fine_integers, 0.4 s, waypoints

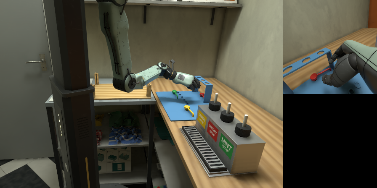R 682 24 109, 77 2 -64, 14 -98 15, 26, tips 19 24 149, 20 87 150, 8 52 90, -14 48 80. Base. Camera -309 -800 533, 53 77 -37, 83 -56 3
68194,2356,10948,27659,2950,12963,2632,1910,2447,14854,1963,8732,15012,787,5246,8954,-1352,4844,7989,0,0,0

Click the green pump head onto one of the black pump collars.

77798,2903,3242,27720,2966,13161,2562,1894,2503,14879,1944,8740,15012,780,5252,8971,-1348,4846,8013,3,0,4
